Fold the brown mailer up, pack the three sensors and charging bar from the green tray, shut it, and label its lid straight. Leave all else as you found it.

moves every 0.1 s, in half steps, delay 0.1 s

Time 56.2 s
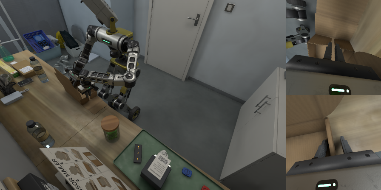C546 R365709464456578456423492563045e371694552 L413699431489599508437499423011e492647424

R498486496
hold
R500498498498500500500
hold
R498502498500500500481 L502512502498504504503
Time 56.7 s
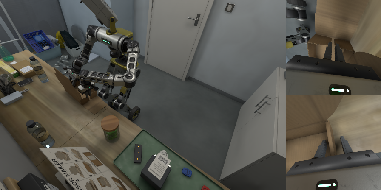C546 R365707463460578451422500563045e371695553 L413699431489599509437500423011e492647424

R500508496 L502496500483518531503
R502514496500500500474 L508478502467534558496
R504510498 L524472505457542572500
R502504500500500500484 L536474506457544576500e668490544
L542488508459542572500
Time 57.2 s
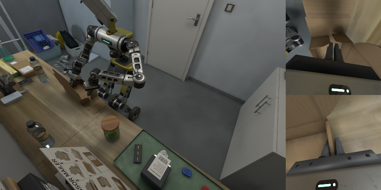C546 R365708463460578451422500563016e371695554 L416695431455589494429461441006e512648426

L542496508463540566494
L543498510465538562500
L540498508467534560500
L542500506471532555500
R504504504500496500500 L560504509480522539500
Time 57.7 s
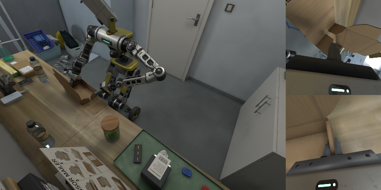C546 R365708463460578451422500563009e371695553 L427693434410544495457411487000e544643441

R506502508500494500500 L581510514489512521500
R509502512498494502500 L587530520496504508500
R508502510498494502500 L581550520
R506506506500494500500 L563568521
R502512502 L541576522
